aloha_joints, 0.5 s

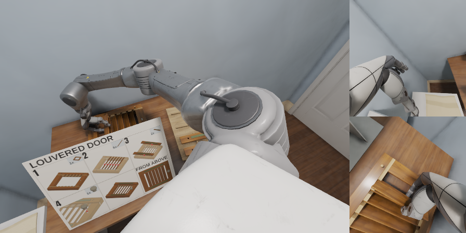R joints 63 36 -69 53 -105 75 156, 664 -230 44, -35 -52 -78, 49 61 -62, 18, tips 15 27 134, 16 72 135, 7 49 67, -11 47 60. L joints 82 79 -38 119 86 -98 58, 583 306 578, 0 0 -100, -100 0 0, 104, tips 9 10 133, 25 -112 135, 6 -113 135, -11 -113 131. Torso joints 876. Base. Head -54 50. Camera 102 -61 690, 38 -52 -77, -81 -59 0
[1.435, 1.381, -0.658, 2.078, 1.506, -1.706, 1.016, 1.00, 0.009, 0.010, 0.133, 0.025, -0.112, 0.135, 0.006, -0.113, 0.135, -0.011, -0.113, 0.131, 1.094, 0.633, -1.199, 0.921, -1.837, 1.309, 2.715, 0.17, 0.015, 0.027, 0.134, 0.016, 0.072, 0.135, 0.007, 0.049, 0.067, -0.011, 0.047, 0.060, 0.876, 0.000, 0.000, 0.000, -0.941, 0.870]

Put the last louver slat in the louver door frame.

[1.436, 1.381, -0.658, 2.078, 1.506, -1.707, 1.016, 1.00, 0.009, 0.010, 0.133, 0.025, -0.112, 0.135, 0.006, -0.113, 0.135, -0.011, -0.113, 0.131, 1.060, 0.689, -1.166, 1.007, -1.826, 1.243, 2.727, 0.20, 0.014, 0.023, 0.134, 0.017, 0.075, 0.136, 0.007, 0.048, 0.068, -0.011, 0.047, 0.060, 0.876, 0.000, 0.000, 0.000, -0.939, 0.869]
